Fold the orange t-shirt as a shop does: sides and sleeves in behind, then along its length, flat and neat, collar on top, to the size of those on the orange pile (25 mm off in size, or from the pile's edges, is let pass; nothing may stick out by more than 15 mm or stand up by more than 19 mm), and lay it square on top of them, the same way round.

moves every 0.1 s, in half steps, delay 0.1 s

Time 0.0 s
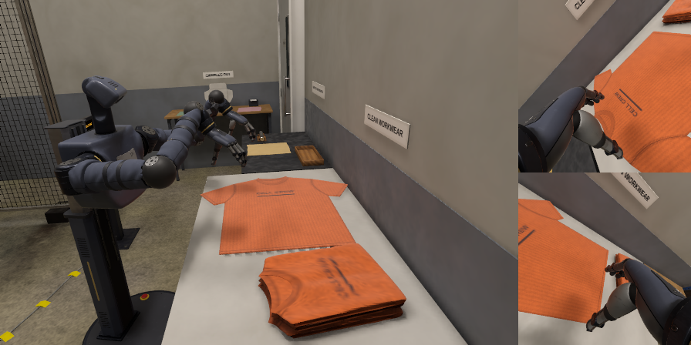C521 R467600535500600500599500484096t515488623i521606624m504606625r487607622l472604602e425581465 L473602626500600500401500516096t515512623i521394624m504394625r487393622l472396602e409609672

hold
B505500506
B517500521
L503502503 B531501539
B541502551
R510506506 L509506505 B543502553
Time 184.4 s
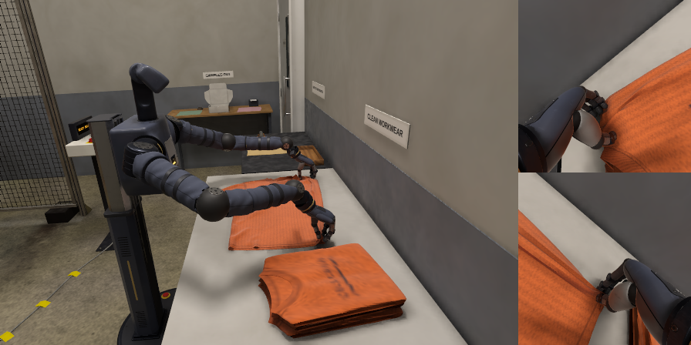C521 R550664504501600500600499506002t515534625i522550626m505551626r488547622l472549609e463602452 L556668656501600500400501494045t515485624i521422625m504427625r488428621l473426609e452615661

Lt500495500i500504500m500505500r500505500l500505500
Lt500495500i500504500m500505500r500505500l500505500
Lt500495500i500504500m500505500r500505500l500505500
Lt500494500i500504500m500505500r500505500l500505500
Lt500494500i500504500m500505500r500505500l500505500
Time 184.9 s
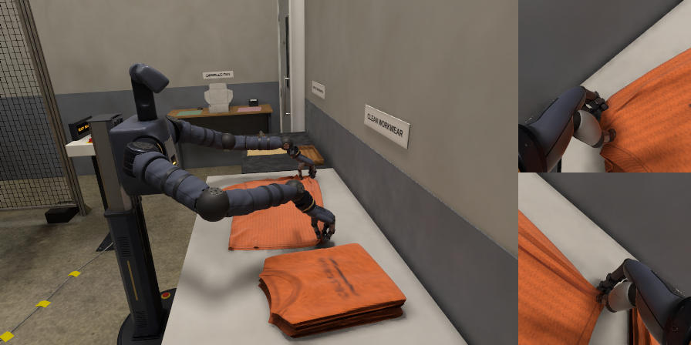C521 R550664504501600500600499506002t515534625i522550626m505551626r488547622l472549609e463602452 L556668656501600500400501494035t515480625i521426625m504434625r488436622l472434609e452615661

Lt500494500m500505500r500505500l500505500
Lt500493500i500504501m500505500r500505500l500505500
Lt500493500m500505500r500505500l500505500
Lt500493499i500504500m500506499r500505500l500505500
Lt500493500i500507500m500506500r500505500l500505500
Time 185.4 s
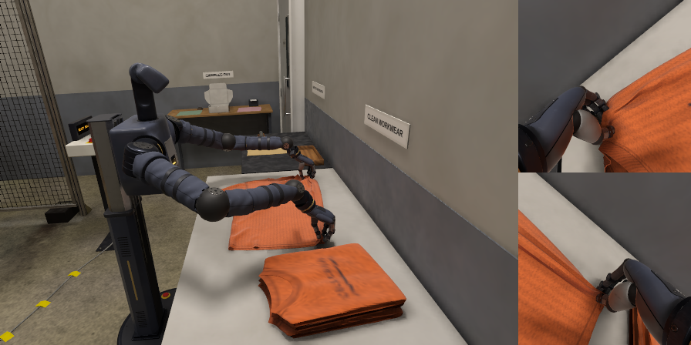C521 R550664504501600500600499506002t515534625i522550626m505551626r488547622l472549609e463602452 L556668655501600500400501494023t515473625i521429626m504441626r488443622l472442609e452615661

L496514502t500494500m500506500r500505500l500505500
Lt500494500i500506500m500505500r500505500l500505500
Lt500493499i500507499m500506499r500505500l500505500
Lt500492499i500506499m500506499
Li500506500
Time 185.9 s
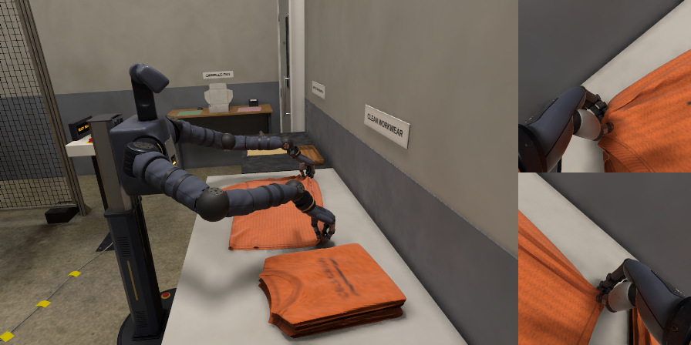C521 R550664504501600500600499506002t515534625i522550626m505551626r488547622l472549609e463602452 L557668655501600500400501494009t515467625i521437626m504449626r487451622l472449609e452615661

L497516500t500497499
Lt500498499i500504500m500501499
L496516502i500506500
L496514502
Lt501486496i500505498m500505498l501499500
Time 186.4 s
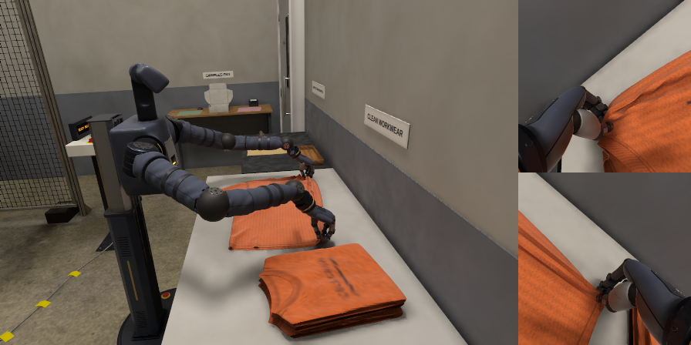C521 R550664504501600500600499506002t515534625i522550626m505551626r488547622l472549609e463602452 L557668655501600500400501494005t515466625i521443626m504450626r488453622l472451609e452615661

L496516502t502475491i500510495m500508496l501500500
Lt504466485i499514493m501511495
hold
hold
hold
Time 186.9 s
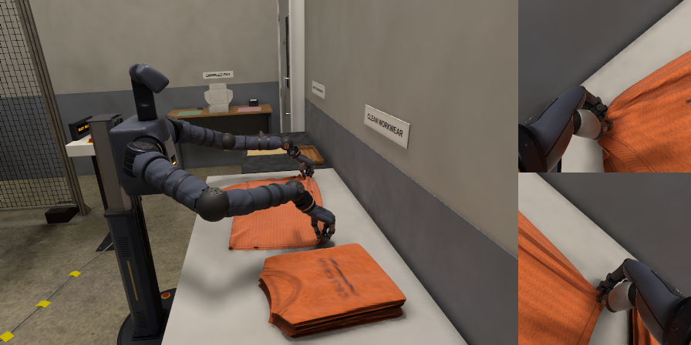C521 R550664504501600500600499506002t515534625i522550626m505551626r488547622l472549609e463602452 L556668655501600500400501494001t515464625i520445625m504450626r488453622l473451609e452615661

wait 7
L499516502
hold
hold
hold
L497514500
hold
hold
L499516502
hold
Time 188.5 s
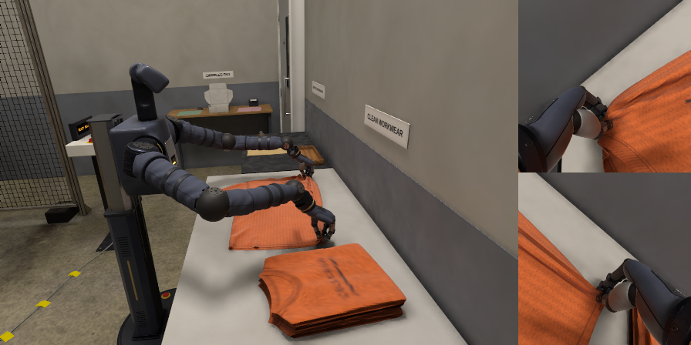C521 R550664504501600500600499506002t515534625i522550626m505551626r488547622l472549609e463602452 L556668655501600500400501495001t515463625i520445625m505450626r488453622l473451609e452615661

hold
L499514502
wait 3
R499494502 L496508505
R497486500 L494500508
R494482500 L492490509
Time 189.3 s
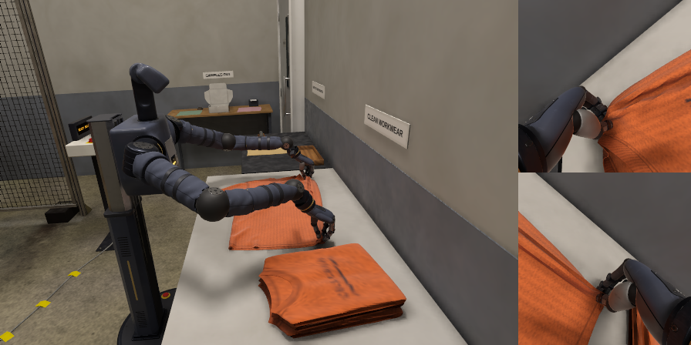C521 R549663504501600500600499506002t515534625i522550626m505551626r488547622l472549609e463602452 L556668656500600500400500495001t515463625i520445625m505449627r488453622l473451609e452615661

R492480501 L491482511
R490476499 L491474508
R487472497500502503500 L489470507
R484472497 L488468505
R482472500 L485468506500500503500
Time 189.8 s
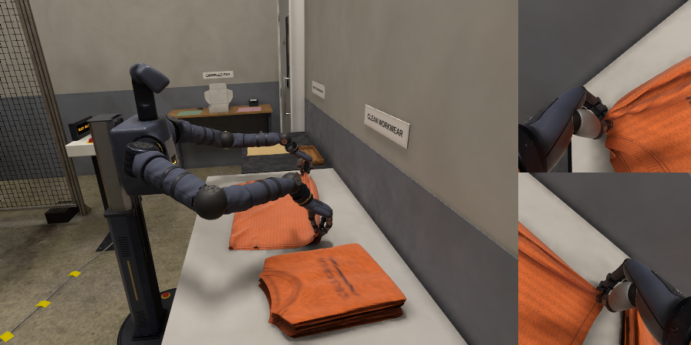C521 R547657504500600500600500505002t515534625i522550626m505551626r488547622l472549609e462599450 L553662658500600500400500495001t516463624i520445625m505449627r488453622l473451609e450614665

R479472500500498503500 L479468506
R476470498 L476466503
R473468498500500503500 L472466502500498503500
R471468497 L469464503499500504500
R470466498500500503500 L467464501
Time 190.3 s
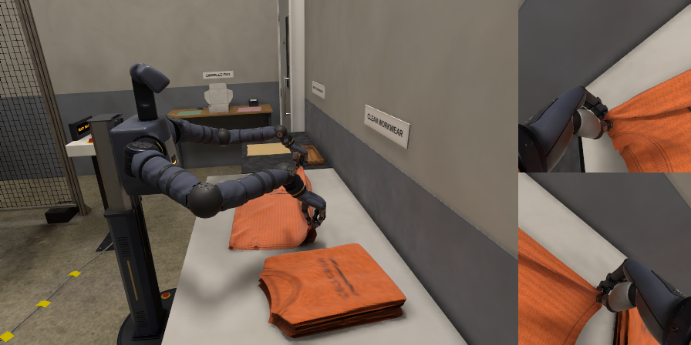C521 R540648504498600500600502506002t515534625i522550626m505551626r488547622l472549609e459596446 L547653659498600501400498494001t516463624i520445625m505449627r488453622l473451609e445611671

R470464498 L465464502499500502500
R470464498500500503500 L465462502499500504500
R469464497499500504500 L466460500
R469464497 L464460499500500503500
R467466498 L463462500
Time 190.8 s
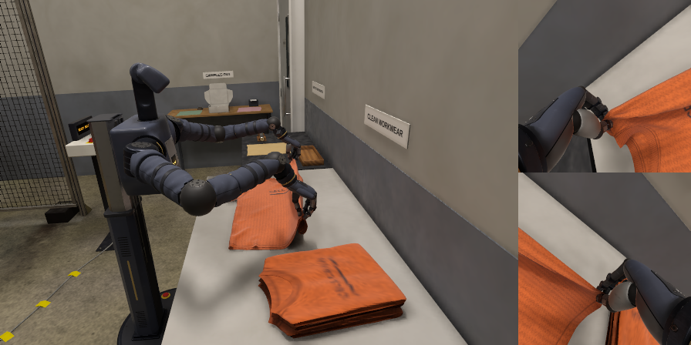C521 R531639503496600500600504505002t515534625i522550626m505551626r488547622l472549609e456592441 L537642659496600500400496494001t516463624i520445625m505449627r488453622l473451609e439608677

R466464497499500504500 L464460499499500504500
R466464497 L464460499
R466464497500500503500 L464460499499500504500e482476519
R464464499500500503500 L462460499
R463466497499498504500 L462460499499500504500
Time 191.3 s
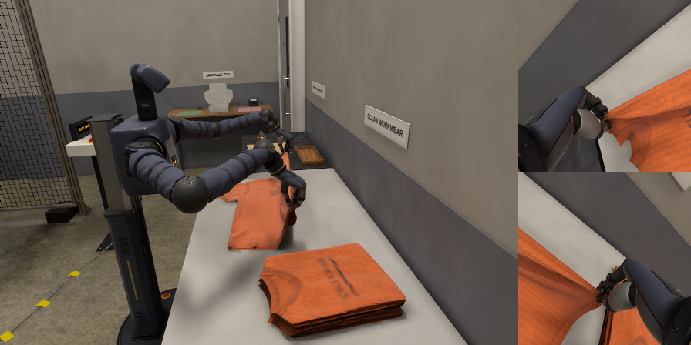C521 R523630503494600500600506505002t515534625i522550626m505551626r488547622l472549609e452587437 L528633659493600500400493494001t516463624i520445625m505449627r488453622l473451609e433603682

R466466497 L463462500
R466466497500500503500 L464462499500500503500
R466466497 L464462499500500503500
R469466497500500503500 L464462499
R467468498 L467462498499500502500
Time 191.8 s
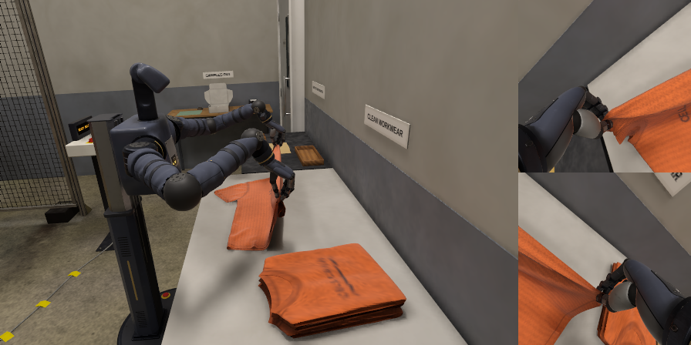C521 R512619502492600499599508506002t515534625i522550626m505551626r488547622l472549609e448584434 L517621658491600500401491494001t516463624i520445625m505449627r488453622l473451609e428599687

R467468498 L467464498
R470470498 L467466498500500503500
R471472497500500503500 L469468500
R471472497 L470470498
R474474499 L473470498
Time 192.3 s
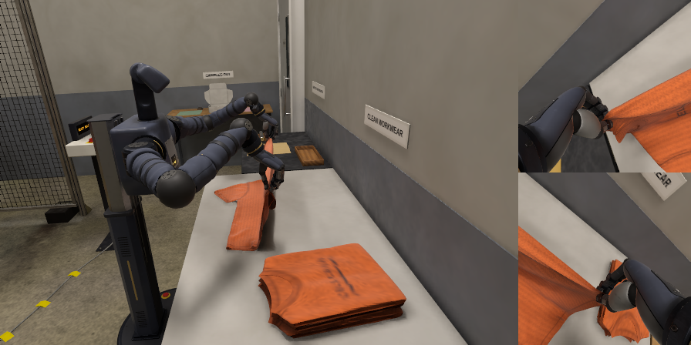C521 R504611502490600500599510506002t515534625i522550626m505551626r488547622l472549609e445581432 L508612658490599500401490494001t516463624i520445625m505449627r488453622l473451609e423595689

R474476499 L474472499499500502500
R476478498 L474476499
R479478498 L477476499
R480480499 L480478499
R483484499 L482482500
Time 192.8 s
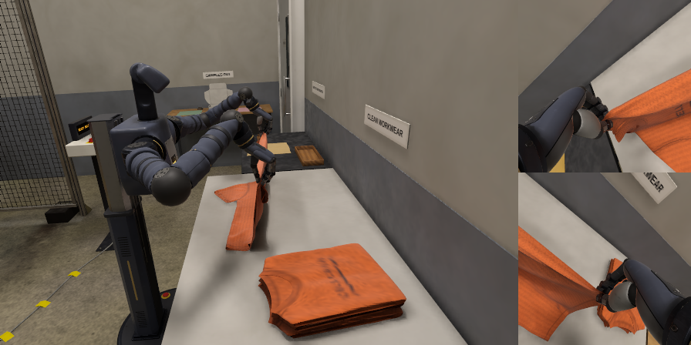C521 R497604501490600500599510506002t515534625i522550626m505551626r488547622l472549609e443578431 L501605657490599499401490494001t516463624i520445625m505449627r488453622l473451609e420592691

R486486498 L484484500
R487488500 L487486500
R493492499 L493492499
hold
hold
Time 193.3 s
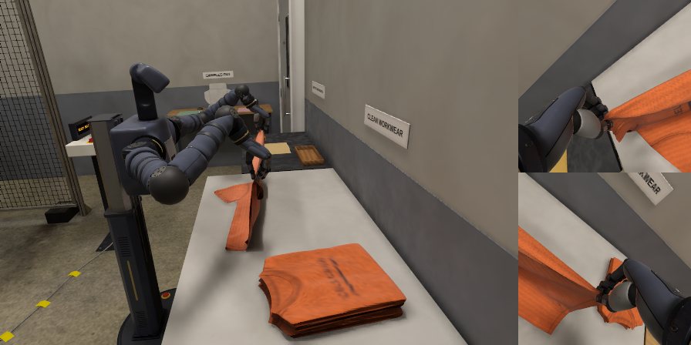C521 R494602501490599500599510506002t515534625i522550626m505551626r488547622l472549609e442577430 L497602657489599499401489494001t516463624i520445625m505449627r488453622l473451609e418590692

L500500500
hold
hold
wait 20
R503506500 L503506500
R506512500 L507512501
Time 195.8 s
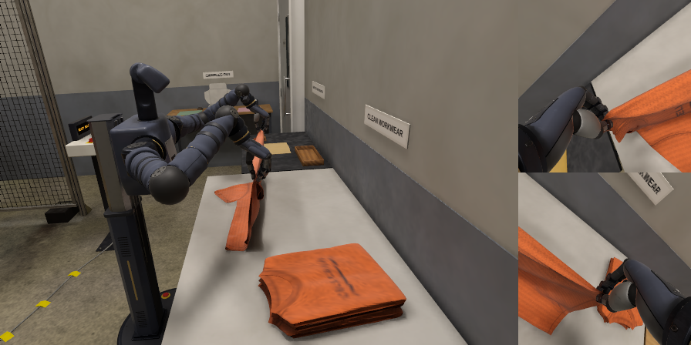C521 R494602501490599500599510506002t515534625i522550626m505551626r488547622l472549609e442577430 L497602657489599499401489494001t516463624i520445625m505449627r488453622l473451609e418591692

R506516500 L510516501
R508516499 L510518501
R510518501 L510518501
R510518501 L512516502
R511518499499500502500 L513518503
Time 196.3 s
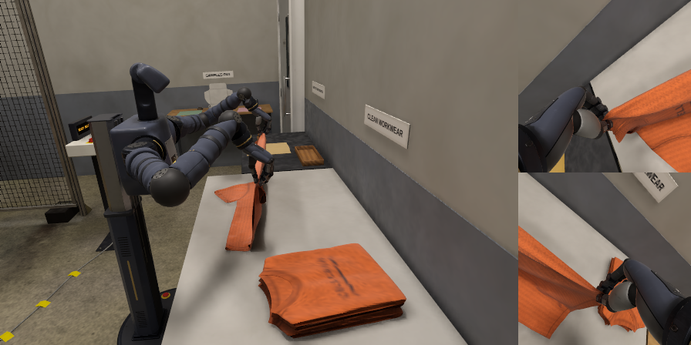C521 R496606501490599500599510506002t515534625i522550626m505551626r488547622l472549609e442579430 L500606657489599499401489494001t516463624i520445625m505449627r488453622l473451609e419592691

R511520499 L514520502
R513520500 L514520502
R516520500 L516520500
R516520500 L517520501
R516520500 L519520503
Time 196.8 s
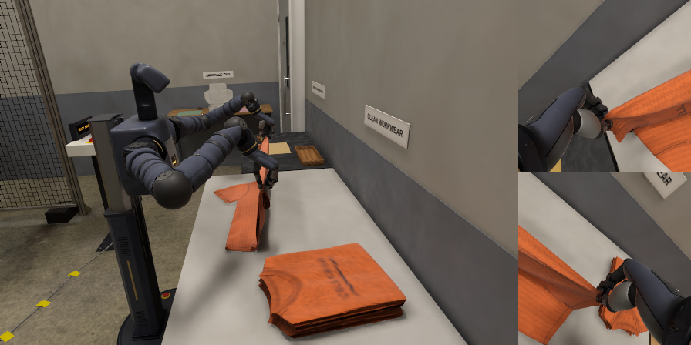C521 R500611501489599499599511505002t515534625i522550626m505551626r488547622l472549609e443581431 L504611657489599499401489494001t516463624i520445625m505449627r488453622l473451609e420594691

R518520500e503500503 L520520501
R520520501 L520520501
R520520501 L520520501
R521520500 L521520502
R523520501 L524518502
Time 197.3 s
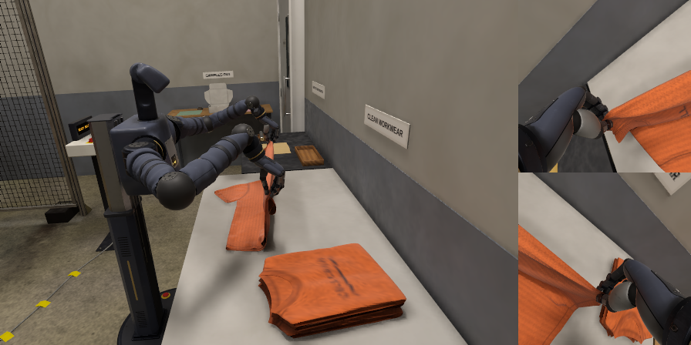C521 R504617502489599499599511506002t515534625i522550626m505551626r488547622l472549609e445582432 L509617658489599499401489494001t516463624i520445625m505449627r488453622l473451609e423597689

R523520501 L526518501
R527518499 L527518502
R530516502 L530518502
R530518502 L530518502
R528520500 L527518502
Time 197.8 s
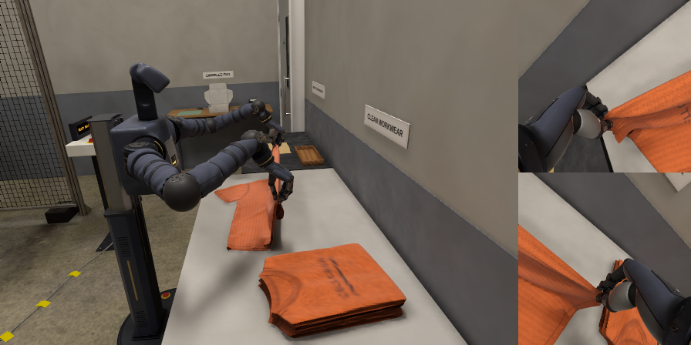C521 R512623502489599499599511506002t515534625i522550626m505551626r488547622l472549609e448584434 L517623658489599499401489494001t516463624i520445625m505449627r488453622l473451609e429599686

R526520501 L526520504
R523522501 L526522501e515502492
R524526499 L523526501
R523528501501500498500 L521526502501500498500
R521528502 L521530502
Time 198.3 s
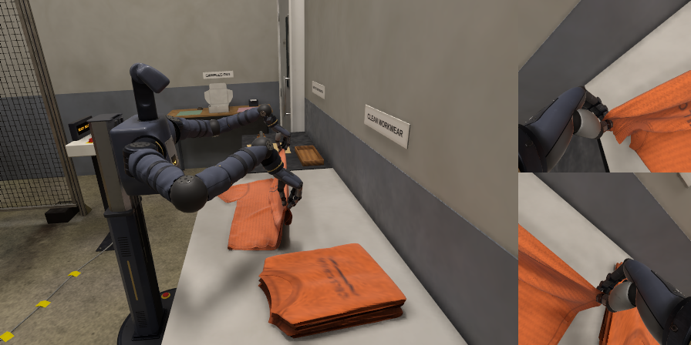C521 R520629502489599499599511506002t515534625i522550626m505551626r488547622l472549609e452587437 L525629658489599499401489494001t516463624i520445625m505449627r488453622l473451609e433601683

R521528500 L521528502
R521530500500500497500 L520530501
R521530500 L520532501500500497500
R520532501 L520532501
R520530501 L520530501
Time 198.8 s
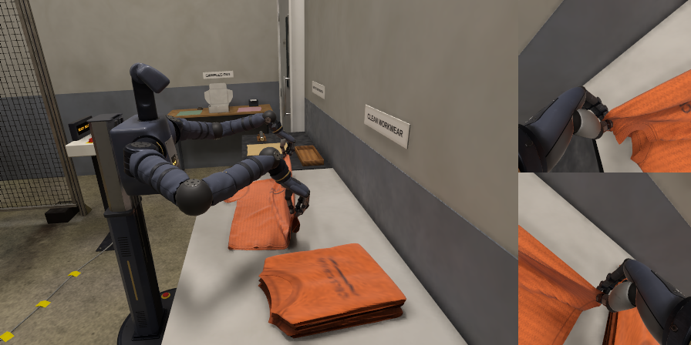C521 R525637503490600499599510506002t515534625i522550626m505551626r488547622l472549609e454590439 L530636659490599500401490494001t516463624i520445625m505449627r488453622l473451609e436605680

R520530501 L521530502
R520530501 L523530501
R521530500 L523530501
R521530500 L523530501
R520530501 L521528502
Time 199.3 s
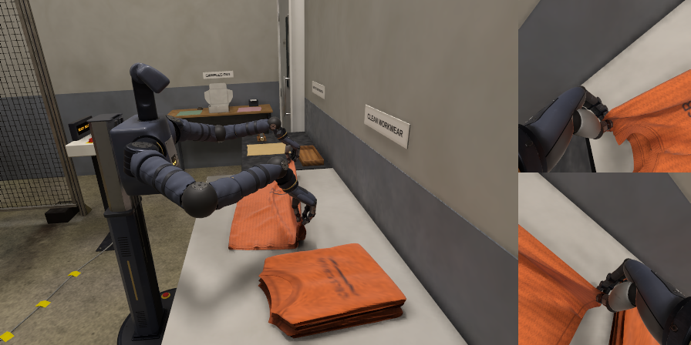C521 R532646503490600499599510506002t515534625i522550626m505551626r488547622l472549609e457594442 L537646659490600499401490494001t516463624i520445625m505449627r488453622l473451609e440608676

R520526501 L521524502
R523518501 L521518502501500498500
R526512501 L520512501
R530508502500500497500 L519508503
R533506502 L521506502
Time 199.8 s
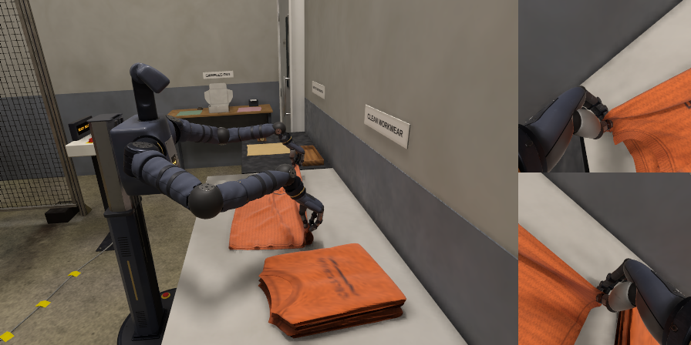C521 R538652503490600499599510506002t515534625i522550626m505551626r488547622l472549609e460597446 L543652660491600500401491494001t516463624i520445625m505449627r488453622l473451609e445610672

R534506500 L521506502
R534504500 L520506501500500497500
R534504500 L517506501
R533506502500500497500 L517504501
R530508502 L517506501501500498500
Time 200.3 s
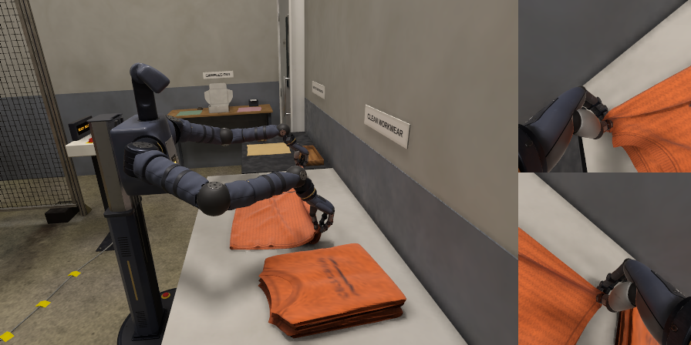C521 R548654504491600499599509506002t515534625i522550626m505551626r488547622l472549609e465598452 L549654660492600499400492495001t516463624i520445625m505449627r488453622l473451609e449610668

R527510499 L517510501
R523512501500500497500 L516514500
R523514501 L514514502500500497500
R520516501 L514514502
R520516501 L513516503
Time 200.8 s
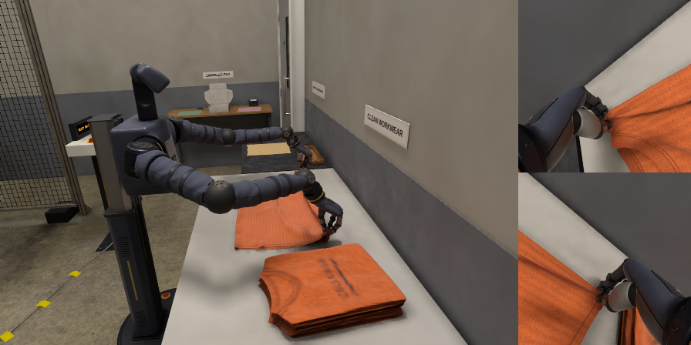C521 R555657504493600499600507506002t515534625i522550626m505551626r488547622l472549609e468599458 L553657660493600500400493495001t516463624i520445625m505449627r488453622l473451609e453610663

R520516501501500498500 L512516502
R518516500500500497500 L513516500501500498500
R517514501500500497500 L513514500
R516512500 L510512501500500497500
R516512500 L509512502
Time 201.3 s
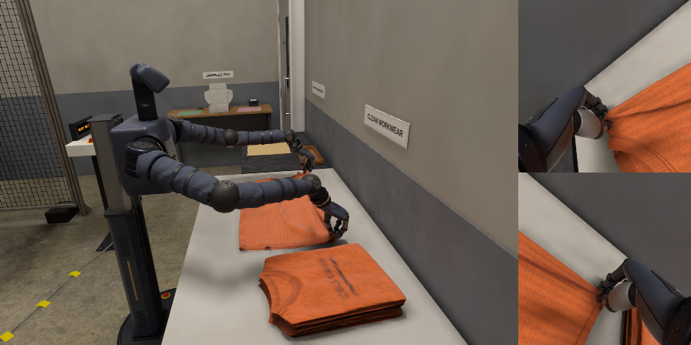C521 R561662504494600499600506506002t515534625i522550626m505551626r488547622l472549609e470601463 L557662661494600500400494495001t516463624i520445625m505449627r488453622l473451609e456610659

R513512500500500497500 L507512501
R513512500 L508510499501500498500
R511510499500500497500 L507508501
R507504498 L504506501
hold
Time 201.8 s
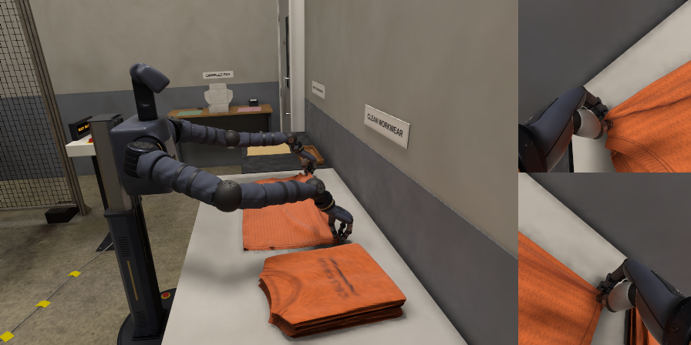C521 R565665505496600499600504506002t515534625i522550626m505551626r488547622l472549609e472603467 L559665661495600500400495495001t516463624i520445625m505449627r488453622l473451609e458611656

hold
hold
R500500500
hold
hold
R500500500
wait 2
R503500500t503530488i497486494m499493496r499503500l499503501 L501500498498498499500t502474488i501511495m500508495r499497501l498497501
R506500502t501509496i499505500m498509499r499513502l497514503 L504500498t500495497i501495500m499491500r499486502l496484503
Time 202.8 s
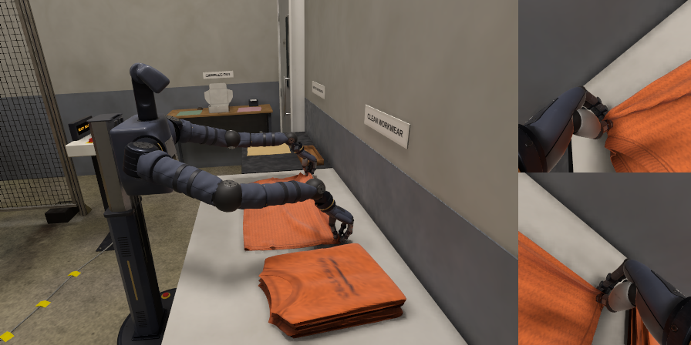C521 R565665505496600499600504506002t515534625i522550626m505551626r488547622l472549609e472603467 L560665661495600500400495495001t516463624i520445625m505449627r488453622l473451609e458611656

R506500505503500500500t500484500i501526501m499525500r498530501l498528502 L505500497t499520501i501481501m499476501r498469501l498470502
R506500505t501473500i503530500m500530501r499529500l501533499 L507498495t499529501i500476501m499470499r500471500l501469499
R506500502500500500500t501470500i501527499m501521499r501520499l503523497 L506498500t499531500i500479500m500476498r501481499
R506498500t500484499m501512498r502509499 L506500500t499515499i500487499r502491498l502492498
R506498500t500496499m500505499r501507499l502504499 L507500501r501493499l501495499
